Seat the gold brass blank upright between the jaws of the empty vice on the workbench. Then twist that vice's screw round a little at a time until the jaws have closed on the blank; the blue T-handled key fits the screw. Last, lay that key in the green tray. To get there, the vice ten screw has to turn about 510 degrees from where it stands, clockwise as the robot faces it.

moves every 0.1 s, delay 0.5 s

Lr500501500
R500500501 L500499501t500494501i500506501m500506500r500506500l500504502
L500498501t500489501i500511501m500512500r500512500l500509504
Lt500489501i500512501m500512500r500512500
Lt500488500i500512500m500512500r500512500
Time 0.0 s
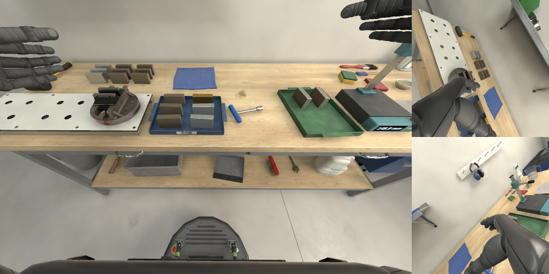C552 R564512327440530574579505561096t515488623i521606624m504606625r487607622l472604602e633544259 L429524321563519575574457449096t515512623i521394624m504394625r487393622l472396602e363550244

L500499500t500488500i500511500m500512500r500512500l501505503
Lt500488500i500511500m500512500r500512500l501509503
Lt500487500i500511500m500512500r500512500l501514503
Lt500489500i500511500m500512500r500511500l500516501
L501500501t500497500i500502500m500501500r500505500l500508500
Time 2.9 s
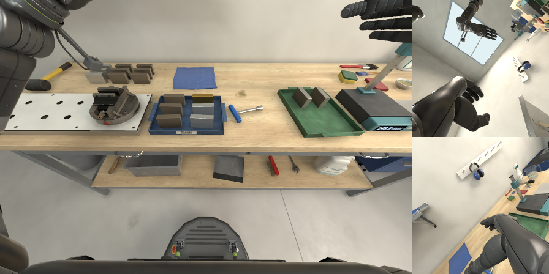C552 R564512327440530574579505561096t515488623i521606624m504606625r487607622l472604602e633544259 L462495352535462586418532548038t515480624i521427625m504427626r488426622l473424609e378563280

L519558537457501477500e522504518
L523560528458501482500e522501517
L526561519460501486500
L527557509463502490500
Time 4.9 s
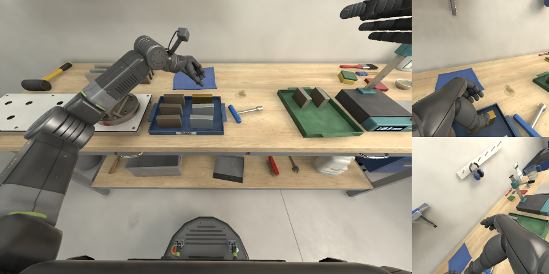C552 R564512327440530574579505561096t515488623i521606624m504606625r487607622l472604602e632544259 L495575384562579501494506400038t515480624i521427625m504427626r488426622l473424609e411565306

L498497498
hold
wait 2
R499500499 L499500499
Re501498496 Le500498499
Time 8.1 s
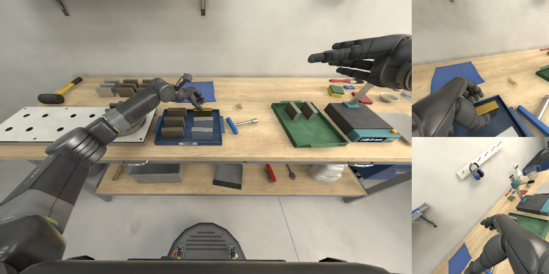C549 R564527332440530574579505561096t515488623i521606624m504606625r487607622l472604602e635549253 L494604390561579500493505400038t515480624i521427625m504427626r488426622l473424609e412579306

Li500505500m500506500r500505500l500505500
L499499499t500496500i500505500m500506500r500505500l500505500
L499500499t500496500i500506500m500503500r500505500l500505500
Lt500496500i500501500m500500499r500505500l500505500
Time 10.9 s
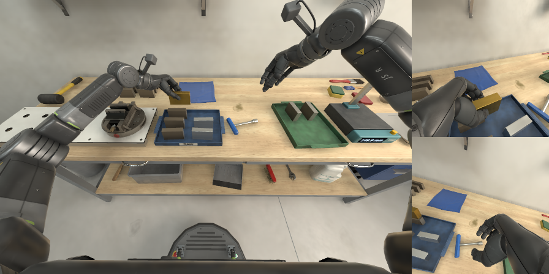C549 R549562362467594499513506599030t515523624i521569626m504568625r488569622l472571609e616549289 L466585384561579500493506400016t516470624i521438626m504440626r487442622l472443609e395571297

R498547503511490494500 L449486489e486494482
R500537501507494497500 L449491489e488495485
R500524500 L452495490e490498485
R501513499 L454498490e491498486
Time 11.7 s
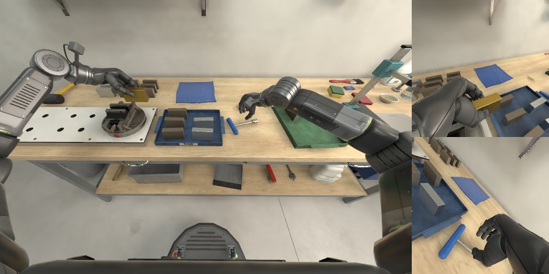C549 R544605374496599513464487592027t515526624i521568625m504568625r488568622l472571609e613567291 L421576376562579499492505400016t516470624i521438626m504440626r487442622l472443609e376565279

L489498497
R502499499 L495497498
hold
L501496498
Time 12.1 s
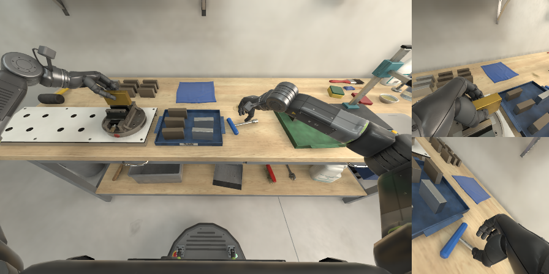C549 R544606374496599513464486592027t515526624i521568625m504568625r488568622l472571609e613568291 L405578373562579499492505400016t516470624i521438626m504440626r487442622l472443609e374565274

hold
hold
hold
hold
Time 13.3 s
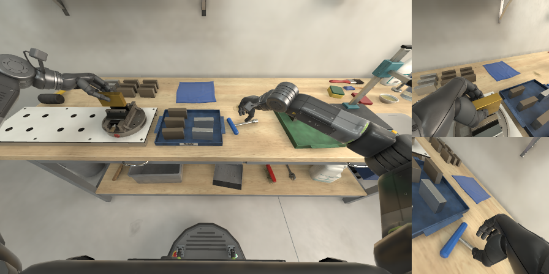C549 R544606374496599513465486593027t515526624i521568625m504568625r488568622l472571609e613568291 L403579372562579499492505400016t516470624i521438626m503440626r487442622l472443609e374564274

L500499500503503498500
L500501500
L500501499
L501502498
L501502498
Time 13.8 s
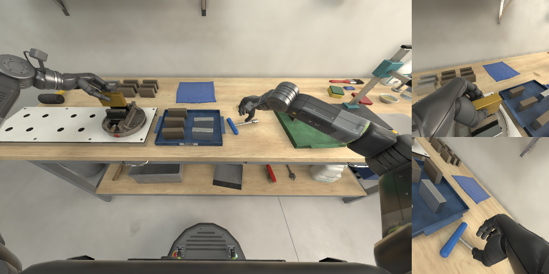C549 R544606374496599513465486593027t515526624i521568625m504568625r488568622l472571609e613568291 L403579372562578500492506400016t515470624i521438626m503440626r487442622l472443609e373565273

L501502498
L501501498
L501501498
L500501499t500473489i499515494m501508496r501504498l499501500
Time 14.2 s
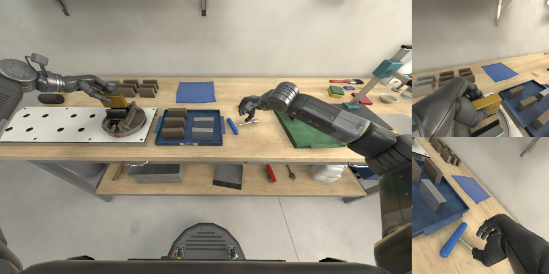C549 R544606374496599513465486593027t515526624i521568625m504568625r488568622l472571609e613568291 L402581373563577500490508401016t515470624i521438626m503440626r487442622l473443609e374566274

L500500499
hold
L500496499t501471488i500516494
hold
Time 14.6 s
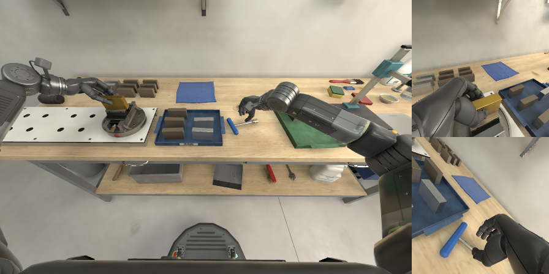C549 R544606374496599513465486593027t515526624i521568625m504568625r488568622l472571609e613568291 L403583373563577500490508401016t515470624i521438626m503440626r487442622l473443609e374567273

hold
L501496498
hold
hold
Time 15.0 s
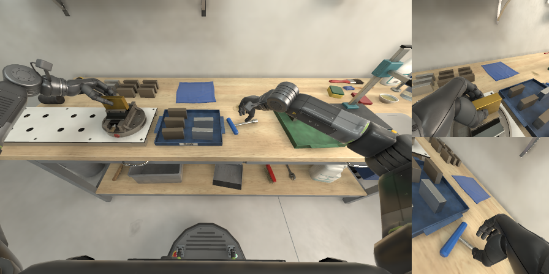C549 R544606374496599513465486593027t515526624i521568625m504568625r488568622l472571609e613568291 L402584373563577500490508401016t515470624i520438625m504440626r488442621l471443609e374567274

R501503499 L502498498t500480494i499511497m501506498r500502499
R501510500 Lt500495499i500503499m500501499r500501500
R501518501 L502497498t500501500i500499500m500499500r500499500l500499500
R501523502 Lt500501500i500499500m500499500r500499500l500498500
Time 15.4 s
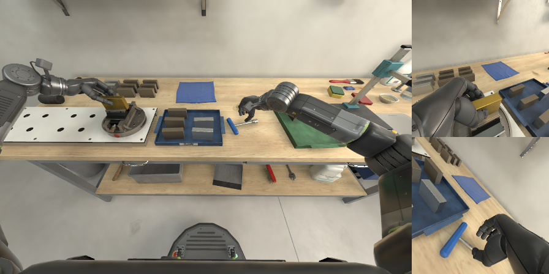C549 R544606374496599513465486593027t515526624i521568625m504568625r488568622l472571609e613568291 L402583373563577500490508401016t515470624i521438625m504440626r488442621l471443609e374567274

R500525502 Lt500501500i500498500m500498500r500498500l500497500
R500522502t500502500i500497500m500497500r500497500l500497500 Lt500502500i500498500m500497500r500497500l500497500
R500515502t500508500i500491500m500492500r500491500l500491500 Lt500506499i500494499m500492499r500491500l499491500
R501508501t500504500i500496500m500497500r500494500l500494500 Lt500509499i500490499m500489499r500491500l500487500
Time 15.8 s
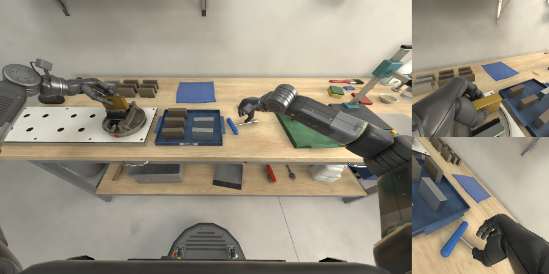C549 R544609374496599513465486593027t515526624i521568625m504568625r488568622l472571609e613569291 L402583373564577500490508401018t515471625i521438626m504439626r488441622l471443609e374567273

R501503500t501508498i500496498m500498499r500495500l500495500 Lt500506500i500492500r500490500
R501502499t502518494i500491497m500496498r500496500l500496500 Li500496500r500493500l501490500
Rt503527489i499486495m500492497r500496500
Rt502524490i499486495 Lt500499500
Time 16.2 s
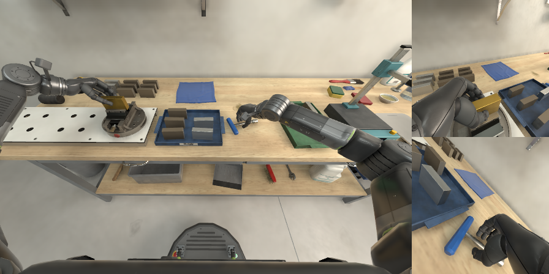C549 R544619376496599513465486593022t515528624i521565626m504565625r488565622l472567609e611573291 L402583373564577500490508401025t515474624i521434626m504435626r488437622l471439609e374567274

Rt502522491i499485495r501495498
Rr501494498
Rl500499500
R501498499i499485494r500495498 L501496499
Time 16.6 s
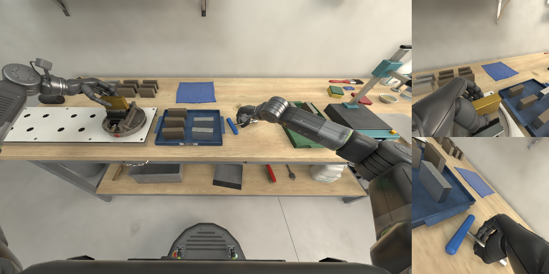C549 R544620376496599513465486593010t516536622i521561625m504561624r487560622l472561609e611574291 L402583373564577500490508401039t515481624i521427625m504426625r488427622l472426609e374567274

R501495498 L501491499
R501489497 L502484498
R501481497 L503477497502500500500
R501476496 L508475494506500499500t500498500r500502500l500502500
R500472496t502523490r500498499 L517478490511499498500t500492499i500503500m500502500
R500471495 L529486485517498496500t500498500i500501500m501500500
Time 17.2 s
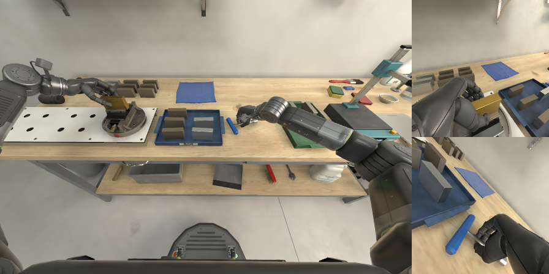C549 R544620376496599513464486592008t516537623i521560625m504560624r488559622l472559609e611574291 L402583373564577500490508401038t515480624i521427625m504426625r488426622l472424609e374567274

R500471495 L541493479524498495500t500493499i500504500m500502500
R501472495 L550500475528498496500t500503500i500500501
R500472495501499501500 L556504473531498497500i500500501e488499460
R499475492504498502500 L560506474532499498500t500504501i500499500e494503474
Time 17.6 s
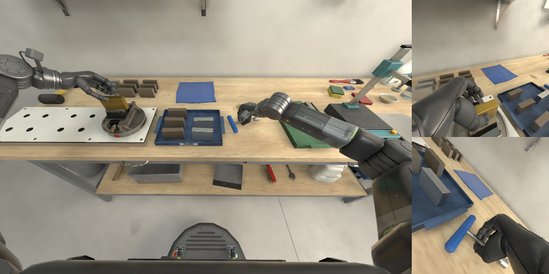C549 R544615375496599513465486592008t516537623i520560625m504559624r487557621l472559609e612571291 L404575372564577503490512401038t515480624i521427625m504426625r488426622l472424609e373565273

R499478489507498503500 L562509475531499500500
R499481486511497504500 L563509476531500503500
R497484484514495506500t501522490i500484494r501499500 L564508477531502505500
R496486481516494506500 L564509479529503507500
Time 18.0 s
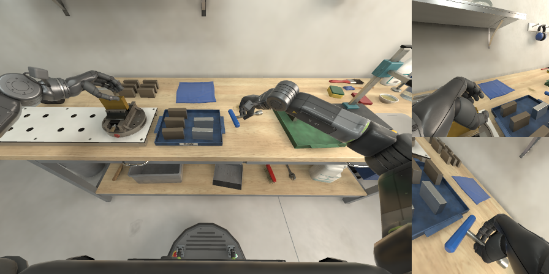C549 R544602373496599513465486592008t516537623i520560625m504559624r487557621l472559609e613566291 L422572365567567531494546411031t515475624i521429626m504428625r488428622l472426609e366567254

R496486480516494507500 L565510481528505508500
R496486481516494506500 L565510482526507511500
R497489483514495506500 L564511485524509513500
R496490486512495505500 L564511487523512514500
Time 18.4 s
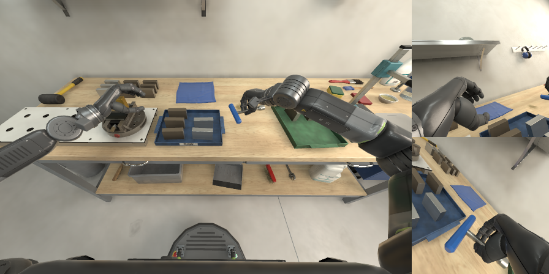C549 R543595370492597523462476590008t516537623i520560625m504559624r487557621l472559609e617565288 L443575357566551555494576436034t515478625i521429625m504428625r488428622l472426609e366570252

R497493490508496504500 L562512489521515514500
R498495494505498502500 L560512492519517515500
L557512496516518515500
L550509501511515513500
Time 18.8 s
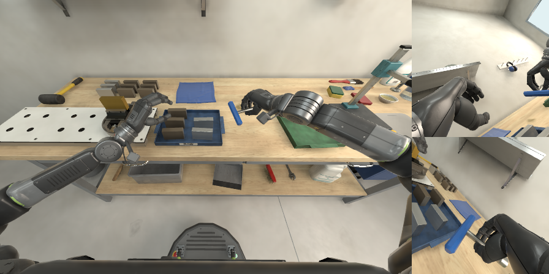C549 R540589364482589543458454578008t516537623i520560625m504560624r488558621l472559609e623568278 L468579350565534568481594471034t515478625i521429625m504428625r488428622l472426609e374587260

L543507505507511509500
L533504507504507506500
L521501506
L510499504500501501500
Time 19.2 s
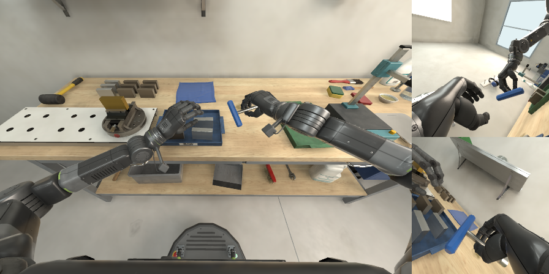C549 R539586360475581552457442569008t516537623i520560625m504560624r488558622l472559609e626570273 L495583345571527565460591506034t515478625i521429625m504428625r488428622l472426609e385592276

L503498501
Rt500522491
hold
L499499499
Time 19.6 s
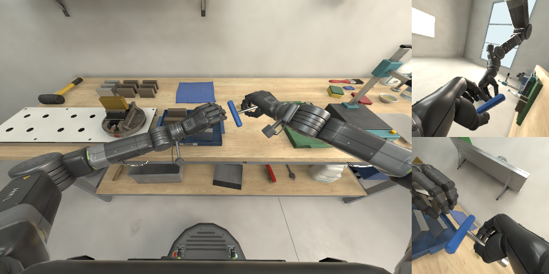C549 R539586359475581553457442569008t516537623i520560625m504560624r488558622l472559609e626570272 L513587346578529556451583525034t515478625i521429625m504428625r488428622l472426609e395585292

hold
hold
hold
L499499499
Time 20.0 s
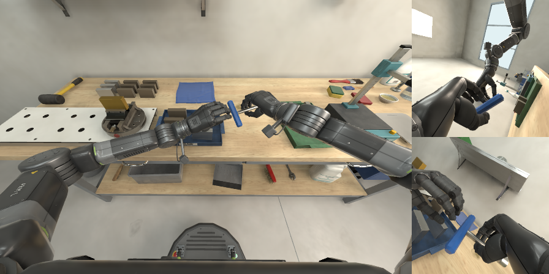C549 R539586359475581553457442569008t516537623i520560625m504560624r488558622l472559609e626570272 L516587348578530555450583525034t515478625i521429625m504428625r488428622l472426609e397585294

R498498499 L497500499
hold
R498498499
L499499499
hold
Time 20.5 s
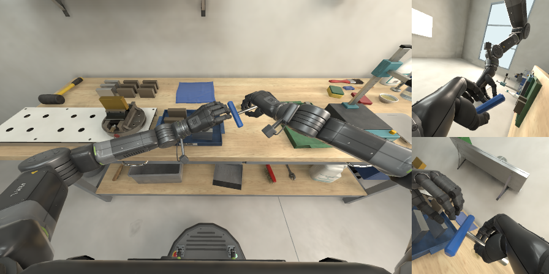C549 R539586360475581553457442569008t515536623i520559625m504560624r488559622l472559609e626570272 L516587348578530555450583525034t515478625i521429625m504428625r488428622l472426609e397585294

Rt502523490m501497499r500497499
L500499499
L503500501502500499500
L507500504504501498500
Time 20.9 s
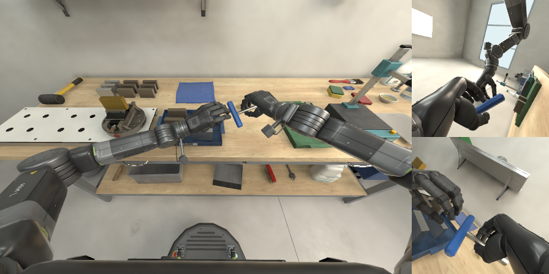C549 R538586360475581553457442569008t515536623i520559625m504560624r488559622l472559609e626570273 L516587348578530555450583525034t515478625i521429625m504428625r488428622l472426609e397585294

L513501507505501497500e516502511
L517501510505501497500
L518500510504500498500
L516499508503500499500t500496500i500503500m500503500r500503500l500503500
L510498504t500490500i500509500m500508500r500509500l500509500
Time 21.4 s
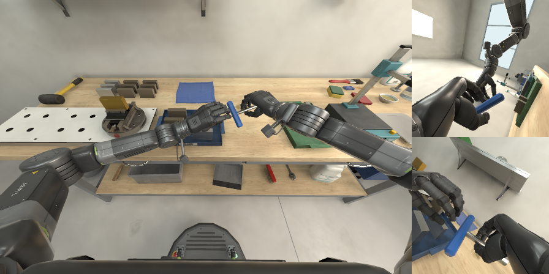C549 R538586360475581553457442569008t515536623i520560625m505560624r488559622l472559609e626570273 L517587349578529555451583527034t515478625i521429625m504428625r488428622l472426609e398585295

L506498501t500487500i500512500m500511500r500512500l500512500
L502498500t500489500i500511500m500512500r500512500l500512500
L500499500t500497499i500501499m500499500r500504500l500504500
Lt502484494i500505497m501499499
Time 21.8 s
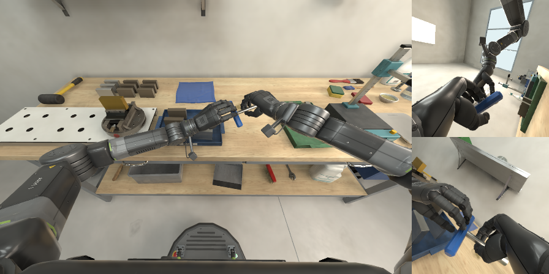C549 R538586360475581553457442569008t515536623i520560625m505560624r488559622l472559609e625570272 L524587353580523556454583532034t515478625i521429625m504428625r488428622l472426609e405586299

Lt503472488i499509495m501500497r500498500
Lt503472488i499512495m501504497r500502499
Li499514495m500506497r501506498
Rt503521492 Lt502475490i500518495m500509498l500501500
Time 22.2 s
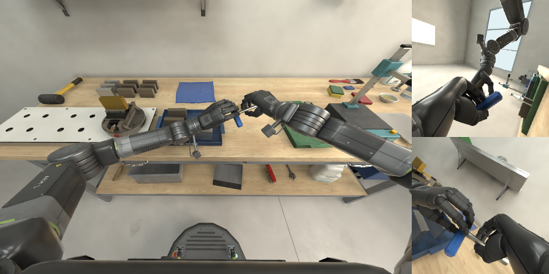C549 R539586360475581553457442569008t515536623i520560625m505560624r487559622l472559609e626570272 L526587354580522556454583533018t515472626i521438626m503438626r487439622l472439610e408586301

Rt501511496i500493497m500498499r500498499
R499498498t500499500i500501500m500500499r500499500 Lm500507498
Rm500501500r500501500l500501500 Lt501473489
Rt500499500i500502500m500502500r500502500l500502500
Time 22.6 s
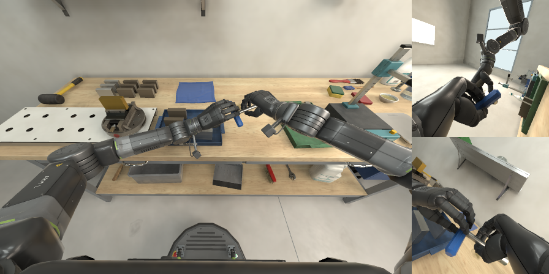C549 R538586359475581553457442569008t515537623i520560625m505560624r487559622l472559609e626570272 L526587354580522556454583533017t516467623i521435625m504435624r487436622l472438610e408586301

Rt500499500i500502500m500503501r500503500l500503500
Rt500498500i500503500m500504500r500504500l500504500
R500496497t501491500i500507500m500507500r500509500l500508500
R501493495t501491500m500506500l500509500
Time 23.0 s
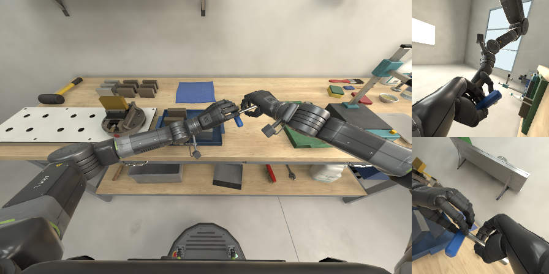C549 R538586359474581553457442569011t514535623i520561625m505561624r487560622l472559609e626570272 L526587354580522556454583533016t516468624i522437626m504437625r488438622l472438610e408586301

R503487491t501493501m500504501l501509500 L494499496499499498500
R505481487i501502500l501505500 L487500493498498496500
R505477485 L474502488495495492500
R505477484t500499500 L461503483492493488500
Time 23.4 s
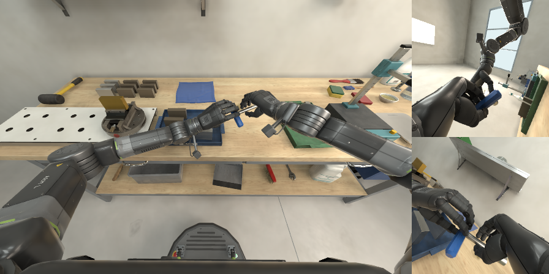C549 R538585359474581553457442569018t514532623i520565625m505565624r487565622l472564609e626570272 L526587354580522556454583533016t516468624i522437626m504437625r488438622l472439610e408586301

R504480486 L450506477490491485500
R503484490 L443507474489489483500e467527445
R502492495 L441507473488488482500e468519442
R500496497 L440508473488488482500e469511442
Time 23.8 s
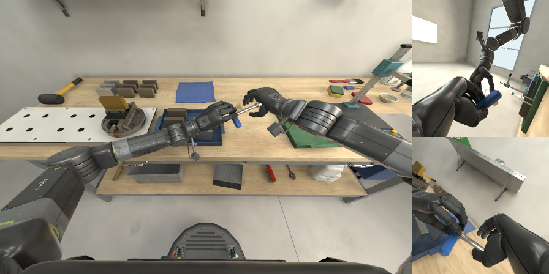C549 R540580355474581553458442569030t515524624i521569625m505569625r487570622l473572609e627567270 L523588352579521557456585530016t516468624i522437626m504437625r488438622l472439610e406588298

L440507473488488482500e471503445
L440508473488488481500e472495449
L441507474488488481500e474487454
R500500500 L441507474488488482500e475480458
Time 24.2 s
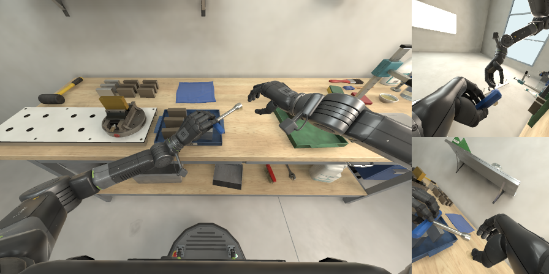C549 R543573351475581553458442569031t515524624i521570625m505569625r487570622l473572609e630563267 L503590344574514565472595511016t516468624i522437626m504437625r488438622l472439610e395600280

L440507474487488482500e476474463
L440507474487488481500t500473489r500506498e477470468
L440507474488488481500e480466474
L440507474488487481500e482462480
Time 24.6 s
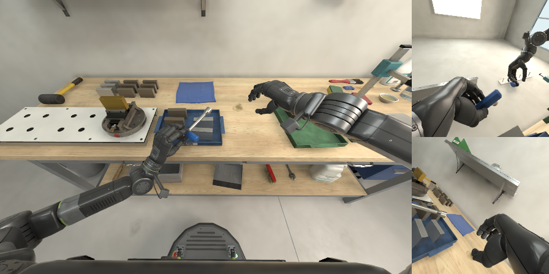C549 R543572351474581553457442569031t515524624i521570625m505569625r487570622l473572609e630562266 L478594333565509575497600491016t516468624i522437626m504437625r488438622l472439610e382601258

L441507475488488482500
L441507475487488482500
L441506475488488481500
L440506475488487481500
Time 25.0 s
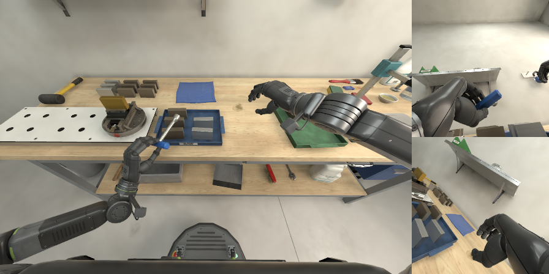C549 R543573351474581553457442569031t515524624i521570625m505569625r487570622l473572609e631562267 L453597323554508584525593475016t516468624i522437626m504437625r488438622l472439610e372591242

L446506480489488483500
L452505486490490486500
L464503496493492489500
L477502505495494493500
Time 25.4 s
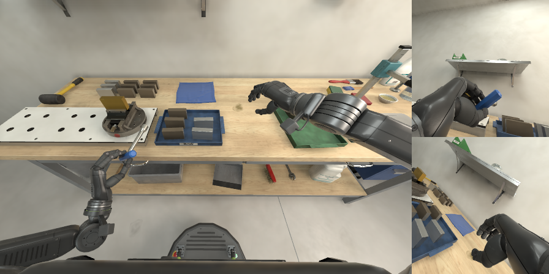C549 R543573351475581553457442569031t515524624i521570625m505569625r487570622l473572609e631563267 L425601311541513591555576465016t516468624i522436626m504437625r487438622l472439610e364568236

L488500510498497496500t499473489i498517493r501506498
L495499511
L499499508
hold
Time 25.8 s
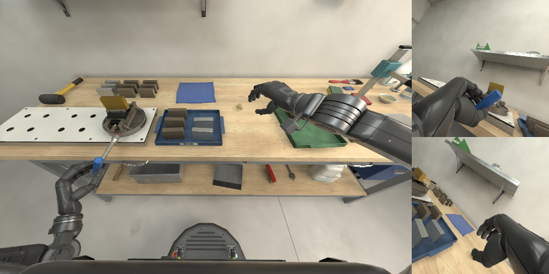C549 R543573351475581553457442569031t515524624i521570625m505569625r487570622l473572609e631563267 L407603305532518593572559464016t516468624i522436626m504437625r487438622l472439610e362555238

hold
hold
hold
R501500501
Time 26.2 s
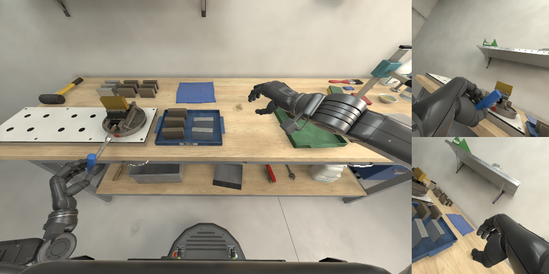C549 R543573351475581553457442569031t515524624i521570625m505569625r487570622l473572609e631563267 L402604309529519594576554465016t516468624i520436625m504437625r488439622l472439610e362551239

R502500502 L502499501
L502499502
R502500501
Lt499474489m501505498
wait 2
L501499501504501499500
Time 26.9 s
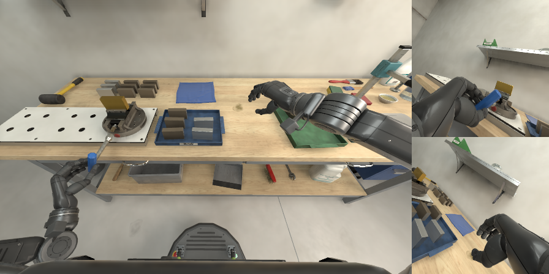C549 R543573351475581553457442569031t515524624i521570625m505569625r487570622l473572609e631563267 L402604309529519594576554465016t515468624i520436625m504437625r488439622l472439610e362551239

L501498501507502498500
L500498503
L500498505
L501499505
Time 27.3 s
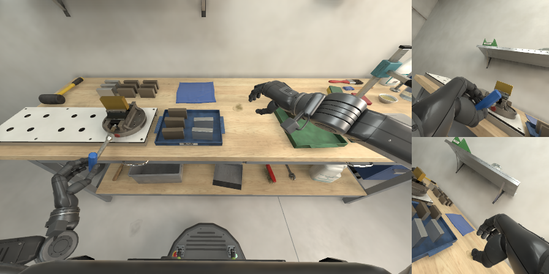C549 R543573351475581553457442569031t515524624i521570625m505569625r487570622l473572609e631562266 L402604309529519594576554465016t515468624i520437625m504437625r488439622l472439610e362552239

L501499504
L500499503
hold
hold
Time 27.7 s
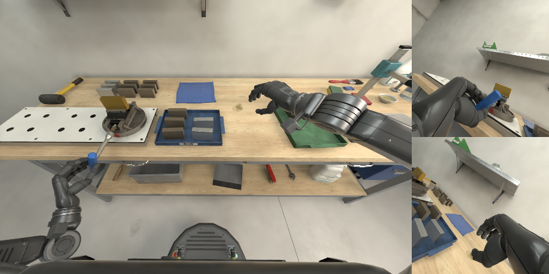C549 R543573351475581553457442569031t515524624i521570625m505569625r487570622l473572609e631562266 L402603310531513594577555467016t515468624i520437625m504437624r488439622l472439610e362554238

hold
hold
L501499501
L501499502
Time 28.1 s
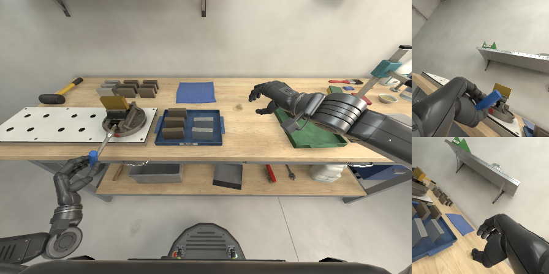C549 R543573351475581553457442569031t515524624i521570625m505569625r487570622l473572609e631562266 L402603311531513594577555467016t515468624i520437625m504437624r488439622l472439610e362555238

L501499503501500500500
L501499505
L501499506
L500499506
L500499506
L501499506
L501499506
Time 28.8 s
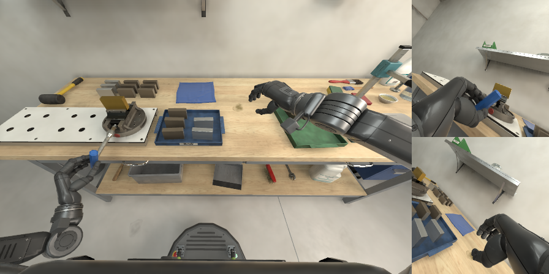C549 R543573351475581553457442569031t515524624i521570625m505569625r487570622l473572609e631562266 L402603312531513594577555467016t515468624i520437625m504437624r488439622l472439610e362556238

L501499506
L501499507
L501498505t499474490i501516495m500504499r500506497
L500498503
